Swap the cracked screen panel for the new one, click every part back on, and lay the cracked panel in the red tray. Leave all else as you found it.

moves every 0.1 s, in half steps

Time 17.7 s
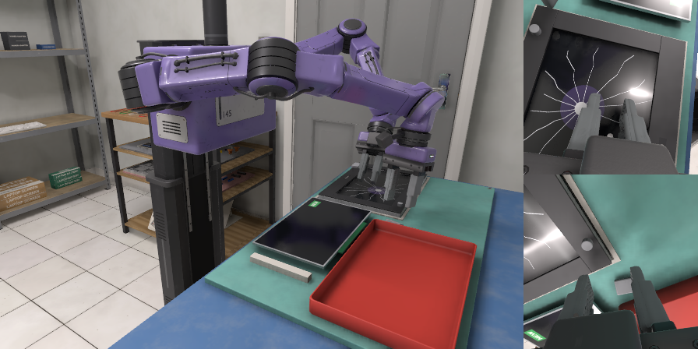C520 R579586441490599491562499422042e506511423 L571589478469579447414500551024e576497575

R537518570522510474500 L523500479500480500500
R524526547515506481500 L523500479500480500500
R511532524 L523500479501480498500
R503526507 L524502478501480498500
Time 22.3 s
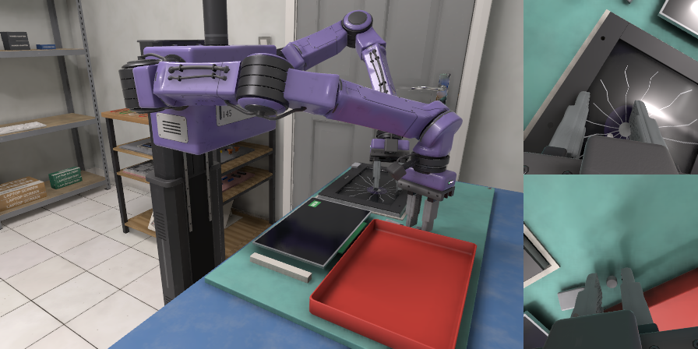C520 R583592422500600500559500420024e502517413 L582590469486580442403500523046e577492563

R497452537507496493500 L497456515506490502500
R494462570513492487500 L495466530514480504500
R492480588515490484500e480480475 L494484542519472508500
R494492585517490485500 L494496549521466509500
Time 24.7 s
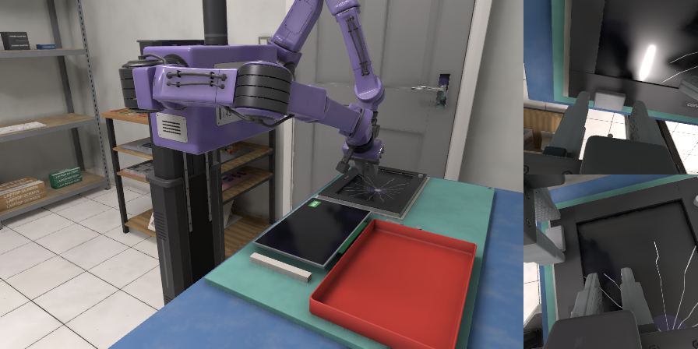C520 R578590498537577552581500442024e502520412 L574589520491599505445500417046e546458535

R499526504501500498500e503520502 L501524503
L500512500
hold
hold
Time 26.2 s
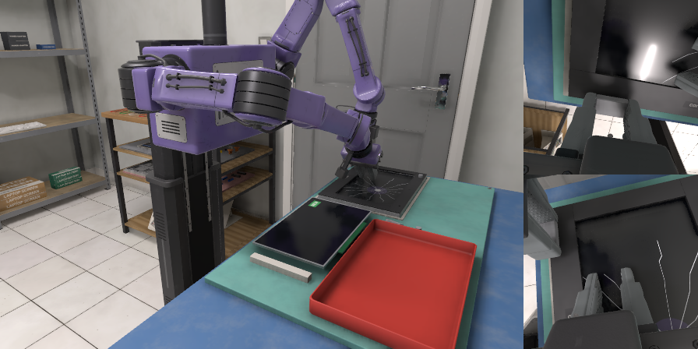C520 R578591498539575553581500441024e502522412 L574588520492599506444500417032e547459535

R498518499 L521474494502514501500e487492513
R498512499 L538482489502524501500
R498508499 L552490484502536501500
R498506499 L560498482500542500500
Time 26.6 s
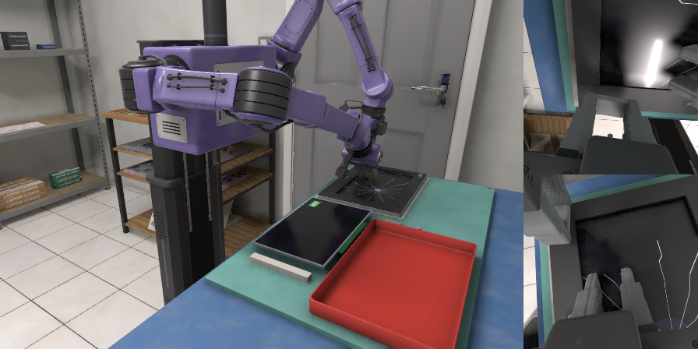C520 R578591498538576553581500441024e502522412 L580585518492599508432500427032e547459537

L564500480500546500500
L564500480498546499500
L564500480500546500500
L563500481500544500500
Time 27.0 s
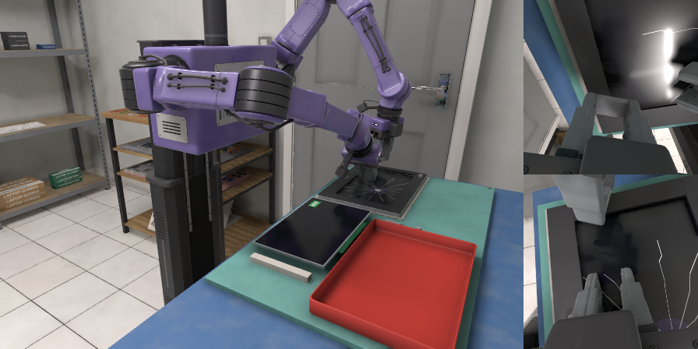C520 R578591498538576552581500441023e502522412 L592585515494599509414500449032e553462538

L563500481500544500500
L563500481498546499500
L564500480498546499500
L564500480498546499500
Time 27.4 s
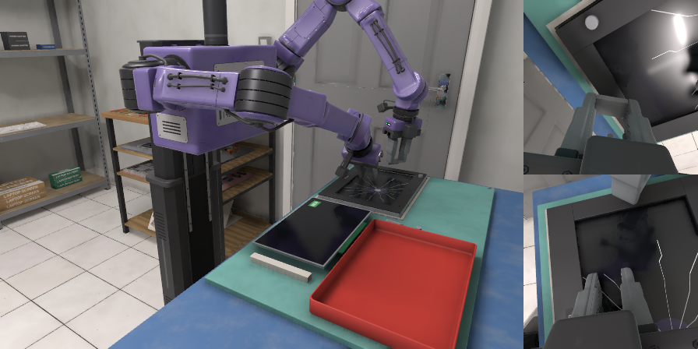C520 R578591498538576552581500441023e502522412 L603585512497599510403499475032e559467539

L564502480501546498500
L563502481501544498500
L564500480500544500500
L563500481500546500500
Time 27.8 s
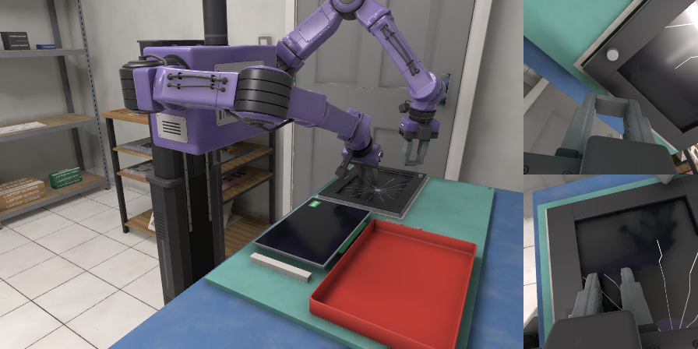C520 R578591498538576552581500441023e502522412 L614585508499599511400499502032e565473540

L564500480498546499500
L564500480498546499500
L564500480498544499500
L562500479500546500500
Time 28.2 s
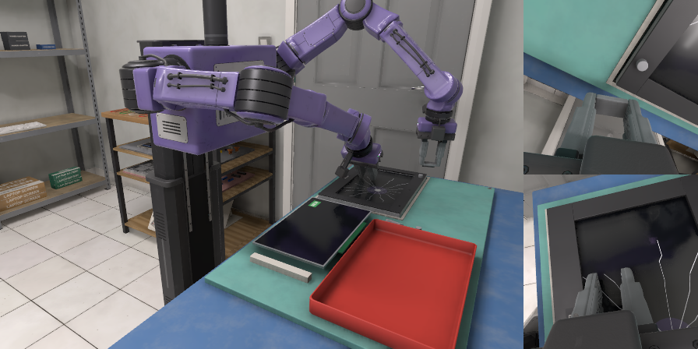C520 R578591498538576552581500441023e502522412 L625585505502599510405499530032e571479541

L561502480501544498500
L558506481501542498500
L553512482499538497500
L534532484498526499500
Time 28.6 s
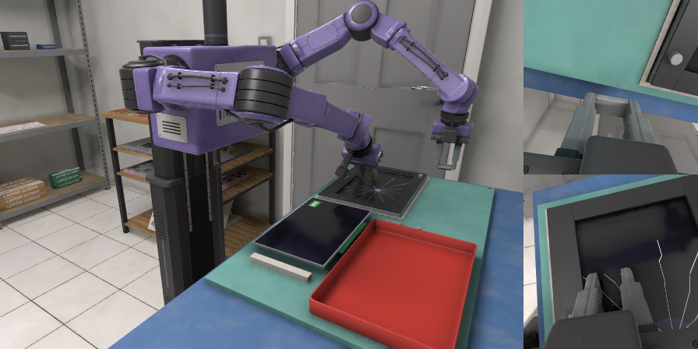C520 R578591498538576552581500441023e502522412 L635587501505599509415499553032e576487540

L515550488
L499552490
L495540489
L496520492
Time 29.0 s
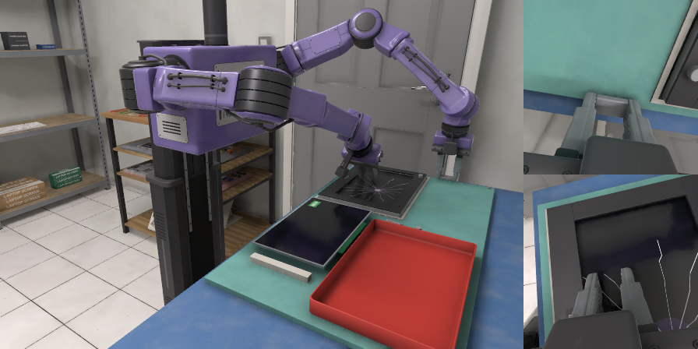C520 R578591498538576552581500441023e502522412 L635595500506599509417500556032e578492538

L498510496500500500500
hold
hold
L500504500500500500510
hold
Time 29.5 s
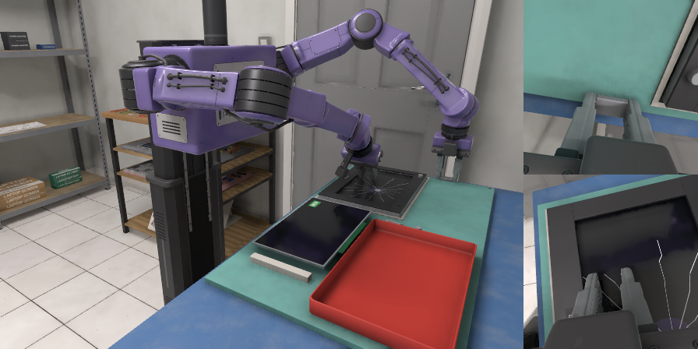C520 R578591498538576552581500441023e502522412 L635595499506599509417500556041e578493537

L500502500
hold
R501504498 L500498500
R504492498 L500482500
R511482495499502502500 L498462499
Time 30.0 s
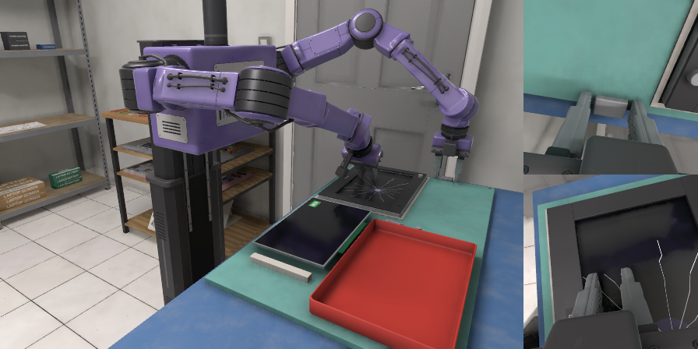C520 R578591498538576552581500441024e502522412 L635595499506599509417500556042e578492537

R525478488499504502500 L483448496497500501500
R538486482498506503500e508504510 L461450493495500504500
R548494479496508502500e511512517 L430468490491500506500
R552500479496508502500e513518523 L409490485489500509500
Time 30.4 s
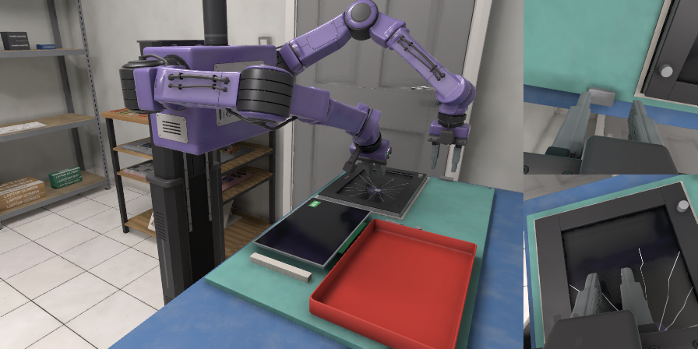C520 R584588495538578550579501439024e503522414 L630587498504600506417500556042e575485541

R553500478496510502500 L409510485489500509500
R550500478496510502500 L422522487490500508500
R545504479496508502500 L452530492
R539510485497506501500 L478530497
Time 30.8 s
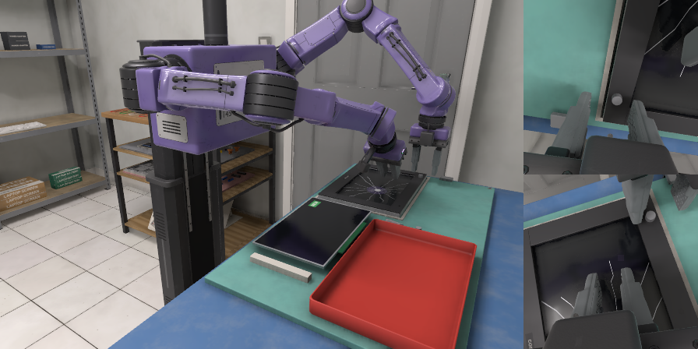C520 R592589492540579546576500435024e505524419 L616589496500600500417500556042e572480544

R527518489499504502500
R513522494 L498510499
R502516497500502500500
L498500499
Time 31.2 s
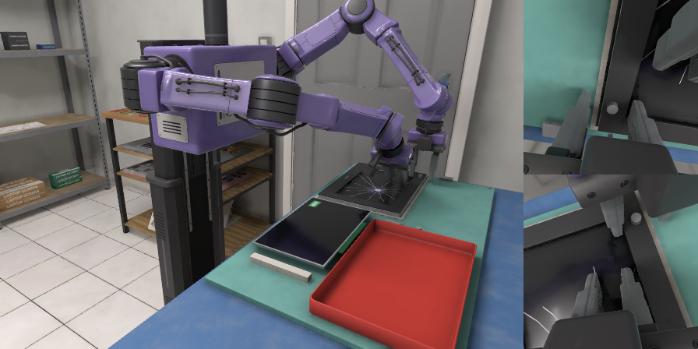C520 R596591490540580545575501433024e506526421 L615592496500600500417500556042e573481543

hold
hold
hold
hold
L500500500500500500460
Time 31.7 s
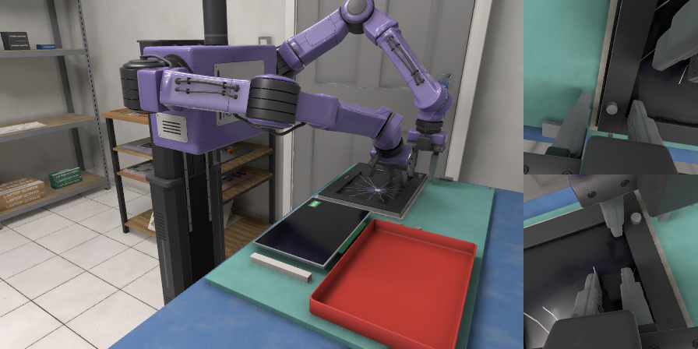C520 R596591490541579545574500433024e506526421 L615592496500600500417500556042e573482543

L500500500500500500460
L500500500500500500460
hold
hold
hold
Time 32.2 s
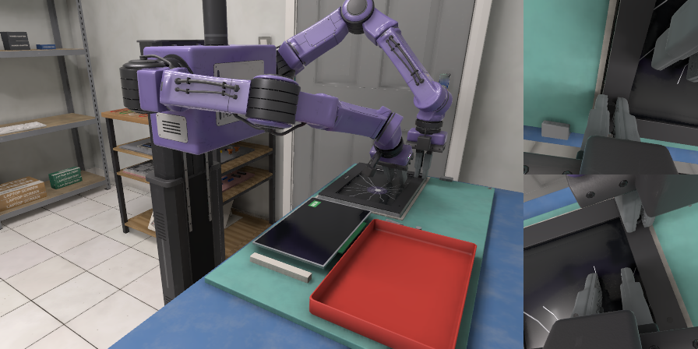C520 R596591490541579545574500433024e506526421 L615592496500600500417500556009e573482543

R499510502 L501498498
R499518502 L501494498
R499524502 L501488498
L503480499
L508480498
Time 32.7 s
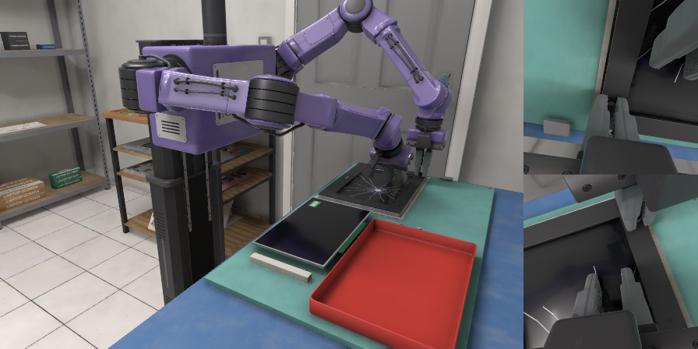C520 R596591490541579546574500433024e506526421 L615590496500600500417500556009e573481543

R500520500 L520478499
R500516500 L539484495
R500510500 L566496491
R499506502 L574516489
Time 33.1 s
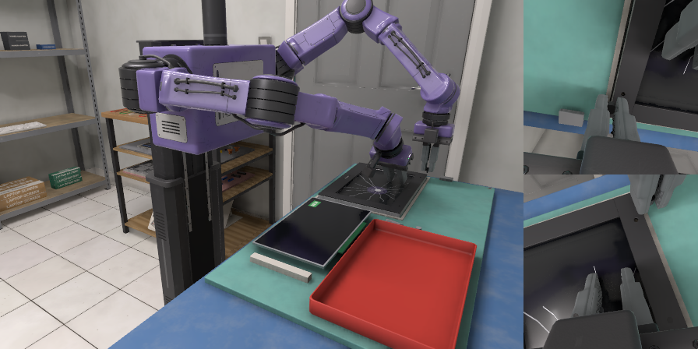C520 R596591490541579545574500433024e506526421 L620587495500600500417500556009e574482544

L562532490
L536540493
L516536498
L506524499
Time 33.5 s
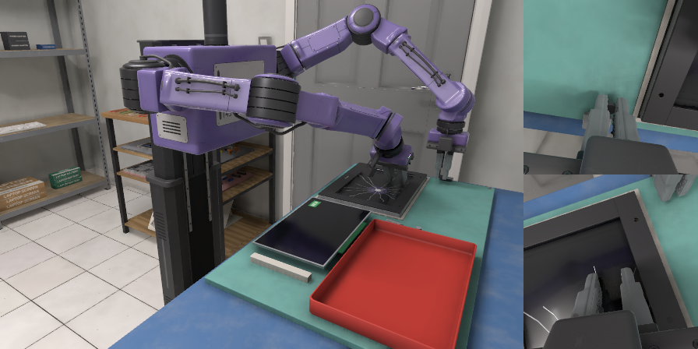C520 R596591490540580545574500433024e506526421 L628593494500600500417500556009e577490540

hold
L500506500
hold
hold
L500502500500500500538
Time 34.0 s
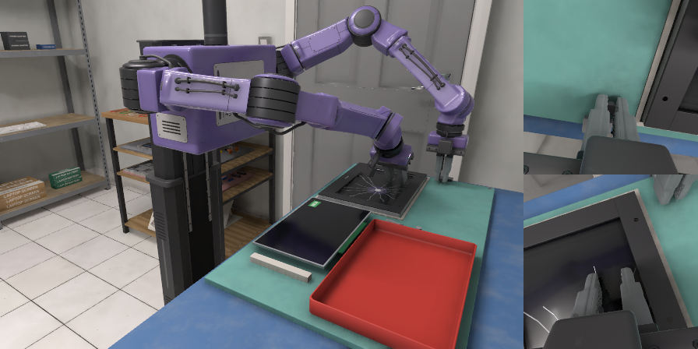C520 R596591490541580545574500433024e506526421 L629594494500600500417500556009e578490540

hold
hold
hold
R497504501 L500496500
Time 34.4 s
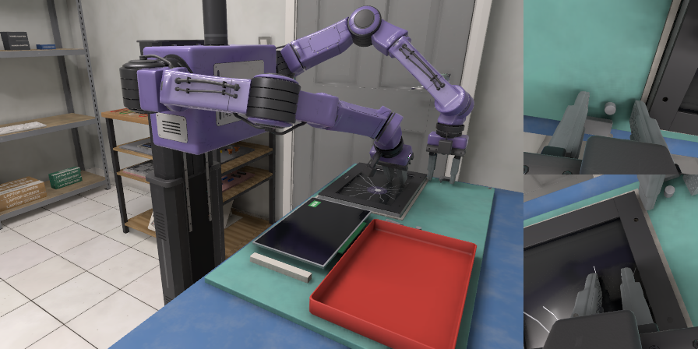C520 R596591490541580545574500433024e506526421 L629594494500600500417500556047e578490540

R493492500500498500500e496500492 L500478500e498492511
R483480501500496500500e494492484 L494458501
R466478501500490500500e487490472 L468452508
R450486500501486498500 L435460515
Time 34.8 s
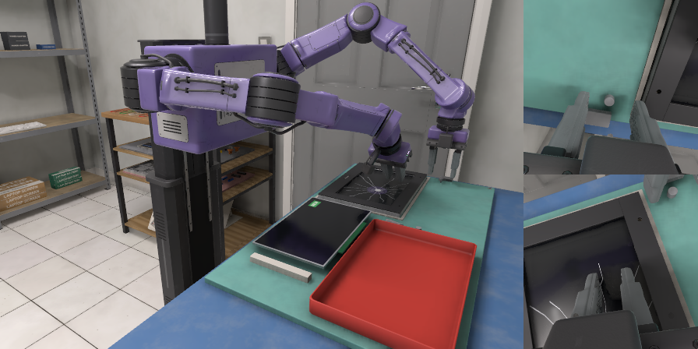C520 R594589491539580546576500435024e505524419 L627589494500600500417500556047e576486542

R440496501503484499500 L402478524
R436498499504484498500 L386492528e456442533
R438498500503484499500 L378500529
R438500500501484498500 L376502531
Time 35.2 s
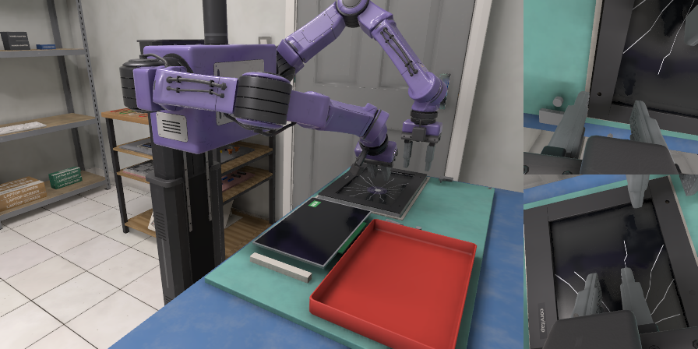C520 R583589490536578551582500442024e501524411 L609586499501600500417501556047e569476548

R442502500501484498500 L374500532
R450508500503486499500 L373502533
R466516501503490499500 L374502532
R483522501 L378504532
